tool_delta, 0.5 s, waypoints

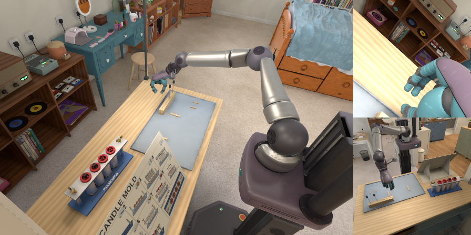R -45 703 927, 0 100 0, -98 0 21, 19, tips 15 30 124, 23 64 126, 6 64 125, -10 40 66, -21 39 60. Base. Camera 891, 5 70 72, 100 -8 0

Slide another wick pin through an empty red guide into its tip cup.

R363465503500501512501t500500500i500501500m500500500r500500500l500500500 B500500500
